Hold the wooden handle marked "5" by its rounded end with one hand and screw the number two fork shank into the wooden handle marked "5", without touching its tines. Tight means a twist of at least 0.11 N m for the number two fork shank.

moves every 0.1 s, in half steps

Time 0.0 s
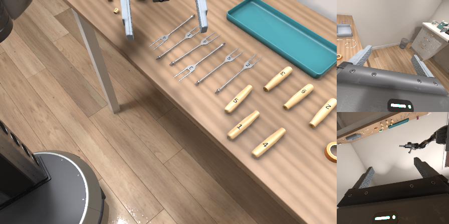C557 R396597244580509560441494580110e293632208 L496591346510532406401498489110e444591455

R500500500500500500497 L500500500500500500497
R508500507496498499500 L504506501504502499500
R523502515489496495491 L510518503512506495491
R540504526481494492500 L516532503523510492500
R554506537476492489495 L524544505530514490494
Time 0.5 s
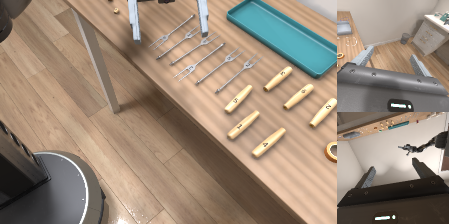C557 R399598246579511561439501579101e297631208 L497594347508539408400502492101e447587454

R563506541472490488500 L527550506534516489500
R564508544472488488495 L527552506534518489494
R562506543472488488500 L527552508537518488500
R562506543472490488494 L527552508537516488495
R561506541472490488500 L527550508537516488500
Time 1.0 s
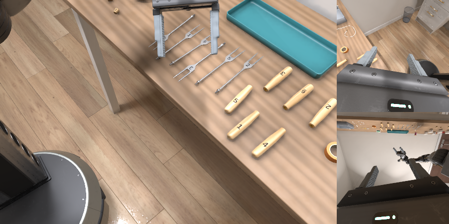C557 R416600258574518565433527569085e315626208 L505607349500566425401512510084e457574446

R562508543470490487495 L526548510535516487494
R563508541472490488500 L528548510535516487500
R563506541472490488494 L528548510535516487494e548474450
R563506541472490488500 L528550510537516488500
R563506541470490487495 L530548511537516488494
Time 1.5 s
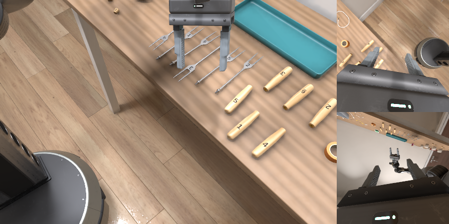C557 R432601268570526566431549553069e332619210 L512619351499585448405516528066e468566435

R562506543470490487500 L530548511537516488500
R563506541470490487494 L530546511535518487495
R561506541472490488500 L530546511535516487500e535464439
R563506541472490488495 L530544511535516487494
R563506541472490488500 L530544511537516488500
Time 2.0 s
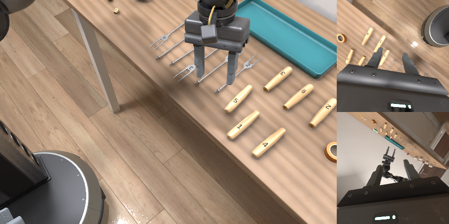C557 R448603278567535565434567533058e348610216 L519631354503597475412514546055e477559421

R563506540472490488495 L532544512535516487494
R563506541470490487500 L532544512535516487500
R561508541470490487494e557464542 L531544513535516487494
R563506541473490486500e555456541 L530542513535518487500
R563506540473490486497e547440537 L532542512535518487497
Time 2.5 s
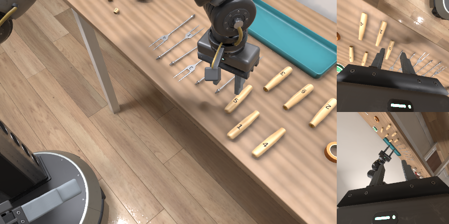C557 R461605287566542563439578512047e362600225 L526641357510599501420507560043e484551402

R558504536474492488500e538430534 L529536508533516489500
R545504530478492491500e532436534 L523530507526512491500
R530502519485496494500e518456522 L515520505516508494500
L506508502507504496500
hold
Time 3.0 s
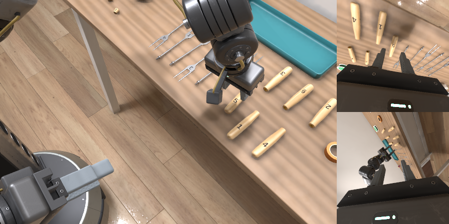C557 R472606294565547559444583496044e369587231 L532647358517597519426500568040e488549388

R498498499 L498498499
hold
L501504502500500500494
L505514506
L505528510
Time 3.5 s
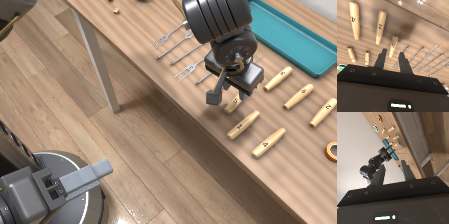C557 R472606294566547559444583496044e369587231 L532649359518597519426500568034e488550388

L509542513
L512550516
L513556519
L513554519
L512548516
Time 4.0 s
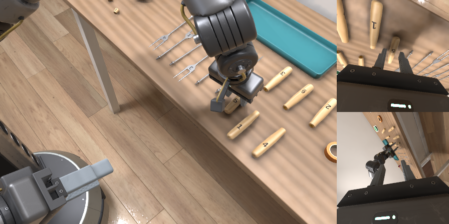C557 R472606294566547559444583496044e369587231 L535661363517597519426500568034e491557389

L509534511
L505518506500500500500
hold
hold
L498498499500500500466
hold
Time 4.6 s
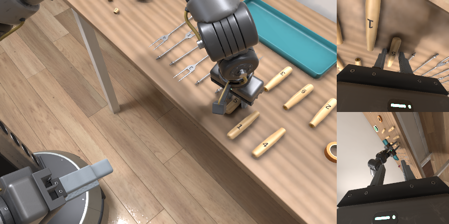C557 R472606294566547559444583496044e369587231 L536665364517597519426500568034e493560388

L500500500
hold
hold
hold
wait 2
L501476498
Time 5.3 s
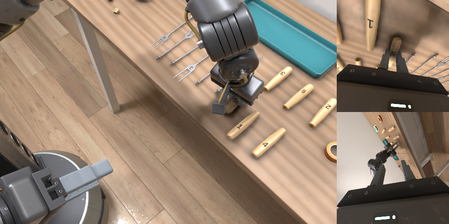C557 R472606294566547559444583496044e369587231 L536665364517597519426500568019e493560388

R500500500502500501500e498490499 L499450498
R498498499503502503500e498488499 L494420492498500499500
R496498499505502504500e495486496 L484408485498500501500
R498498501505504504500 L466412461493502504500
R500500500505504504500 L447430439488502507500
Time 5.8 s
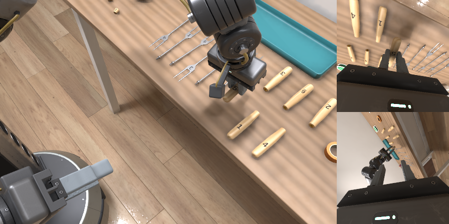C557 R472606294566547559442582500044e368585231 L532646359516597515427502568019e488550391

R501500498503504503500e498490499 L435448424483502509500
R501502498503502503500e498488499 L430456419480502511500
R498500499505502504500e498490499 L427458416480502511500
R498500499505504506500e500498500 L425458415480502511500
R498500499505504506500 L425458413480502511500
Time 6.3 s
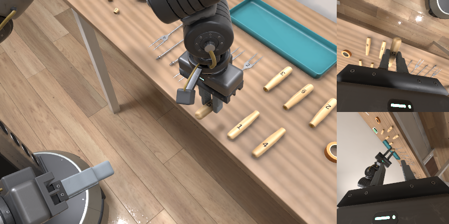C557 R472606294565547559439579504044e368583231 L515635339509600500428507569019e483544392

R500498500505504504500 L425456413478502510500
R500502500505502504500 L425456413478502510500e495492496
R500500500503502503500 L424456413478502510500
R498500499503502503500 L425458413480502511500
R498500499503504503500 L425458415480502511500
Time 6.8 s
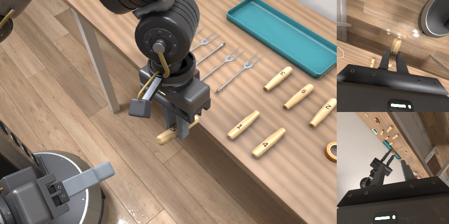C557 R472606294565547560437577508044e368584231 L497624319501599483428513568019e482540390

R498500499505504504500 L427456416480502511500
R500498500505504504500 L428456418482502511500
R500498500503502503500 L438462434487502509500
R500500500503502503500 L453470453
L474482476
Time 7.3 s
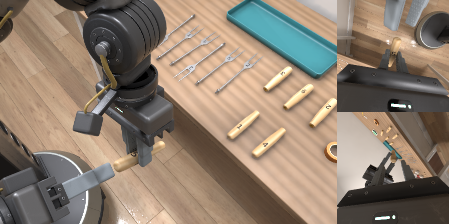C557 R472606294565547560435575512044e368584231 L483615303495596473428515568019e479535385

L490494491
hold
hold
hold
R507504506500500500486
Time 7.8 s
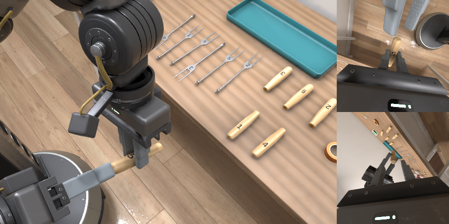C557 R472606294565547560435575512044e368585231 L482615303495596473428515568019e479535384

R515512513
R524520524
R528524527 L500500500
R526522524
R520518518
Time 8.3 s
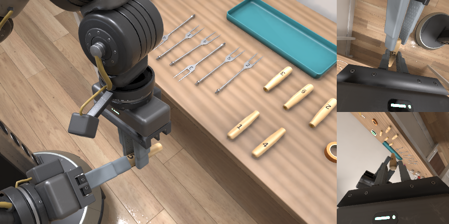C557 R478611299565547560435575512030e373586236 L482615303495596473428515568019e479535384

R509508511e507492511
Re503492505
hold
R501500498498500499470
hold
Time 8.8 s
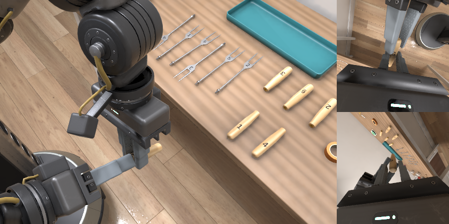C557 R479611300565547559435575512030e374586238 L482615302495596473428515568019e479535384

R500500500
hold
hold
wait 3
L500500500500500500532
hold
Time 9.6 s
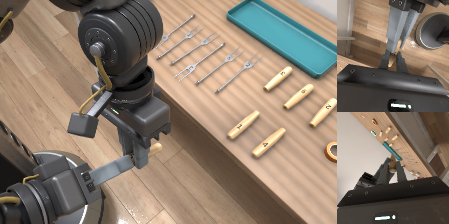C557 R479612300565547559435575512019e374586238 L482615303495596473428515568019e479535384

hold
hold
hold
hold
L507494511
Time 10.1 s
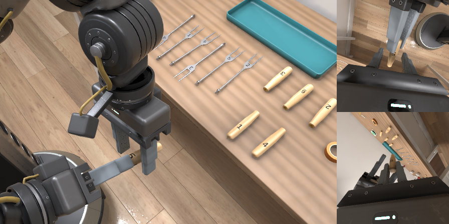C557 R479612300565547559435575512019e374586238 L482615303495596473428515568051e479535384

L524484530
L544486557
L557504582501500502500
L563524596503500503496e514550573
L567538599503500503500
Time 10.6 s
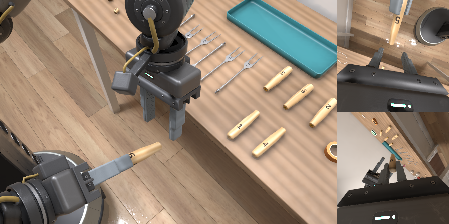C557 R479611300565547559435575512019e374586238 L494616319493596474428514568051e480541396

L567544597503502503494
L565544596503502505500
L565544596505502506500
L565544598505502504500e494520534
L567544599505502504496e491508524
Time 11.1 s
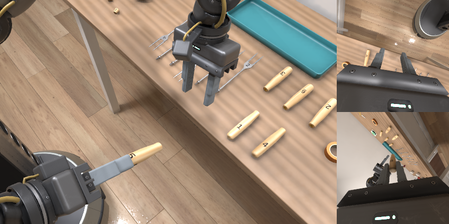C557 R479612300565547559435575512019e374585238 L510627343488596475429509570040e481553409

L567544599
L567544597503502503497e498504506
L567546599505502504500e502494492
L567544599505502504500e508492481
L567544599505500504500e513492470
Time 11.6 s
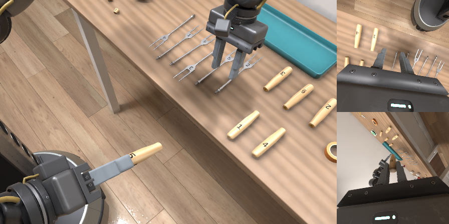C557 R479612300565547559435575512019e374585238 L526638366484596478430505571038e481553411

L567542599503500503496e519492456
L567542599503502503500e525496445
L563538591503502503500e528510446
L553532576504502501500e529522458
L536522554e522522475
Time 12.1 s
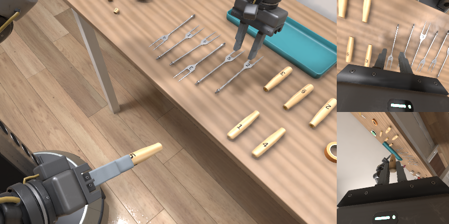C557 R479612300565547559435575512019e374585238 L540646386481596480430501572034e487555399

hold
L504502507
hold
L498500499502500501500
hold
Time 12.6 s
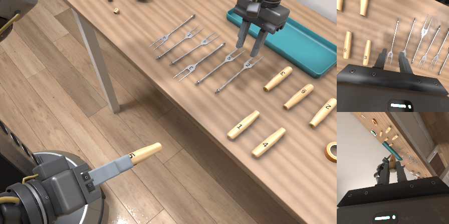C557 R478611300565547559435575512019e374585238 L542648389481596481430500572034e488556398

hold
L499516496500500500497
L494534492500500500493
L490556491e508520502
L490566491e509520498
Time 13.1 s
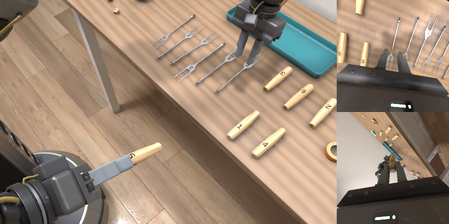C557 R479612300565547559435575512019e374585238 L541656388480596481430500572027e489559398

L492564491e510520495
L494554492e510520495
L495536494e506514495
L497520497e503508497
L498508499
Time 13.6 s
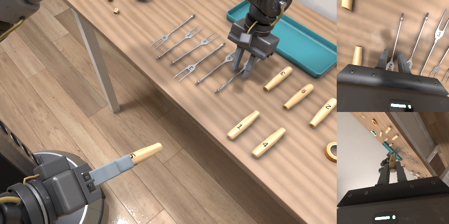C557 R479612300565547559435575512019e374586238 L540666387480596481430500572027e491563396

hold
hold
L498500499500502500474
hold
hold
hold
